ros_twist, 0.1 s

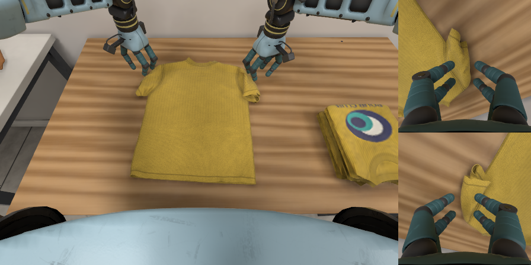R 569 -197 76, 0 0 -100, -39 92 0, 34, tips 18 -25 132, 19 25 131, -19 25 131, -19 -25 131. L 594 193 77, 0 0 -100, 58 82 0, 34, tips 19 25 131, 19 -25 131, -19 -25 131, -19 25 131. Base. Head 0 62. Camera 119 0 493, 47 0 -88, 0 -100 0

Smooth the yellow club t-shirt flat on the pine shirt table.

right_twist: {linear: {x: 0.001, y: -0.001, z: -0.090}, angular: {x: 0.06, y: -0.01, z: -0.26}}
right_gripper: {position: 0.034}
right_thumb: {thumb_x: 0.000, thumb_y: 0.000, thumb_z: 0.000}
right_index: {index_x: 0.000, index_y: 0.000, index_z: 0.000}
right_middle: {middle_x: 0.000, middle_y: 0.000, middle_z: 0.000}
right_ring: {ring_x: 0.000, ring_y: 0.000, ring_z: 0.000}
left_twist: {linear: {x: -0.006, y: -0.001, z: -0.083}, angular: {x: 0.07, y: 0.00, z: 0.30}}
left_gripper: {position: 0.034}
left_thumb: {thumb_x: 0.000, thumb_y: 0.000, thumb_z: 0.000}
left_index: {index_x: 0.000, index_y: 0.000, index_z: 0.000}
left_middle: {middle_x: 0.000, middle_y: 0.000, middle_z: 0.000}
left_ring: {ring_x: 0.000, ring_y: 0.000, ring_z: 0.000}
cmd_vel: {linear: {x: 0.000, y: 0.000}, angular: {z: 0.00}}
head: {pan: 0.00, tilt: 0.00}
